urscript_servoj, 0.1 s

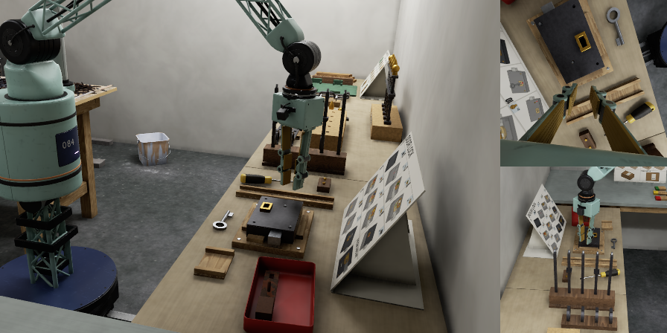R joints 8 55 81 0 44 -66, 938 -132 868, 0 0 -100, -84 54 0, 34. Torso joints 150. Base. Camera 1087 -1349 1362, -20 91 -35, 97 23 4
servoj([0.1444, 0.9628, 1.4096, 0.0005, 0.7718, -1.1481])
rq_move(206)
set_torso([0.150])
set_base([0.000, 0.000, 0.0000])

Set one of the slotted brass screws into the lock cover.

servoj([0.0976, 0.9775, 1.3746, 0.0151, 0.7843, -0.8934])
set_base([0.000, 0.000, 0.0002])
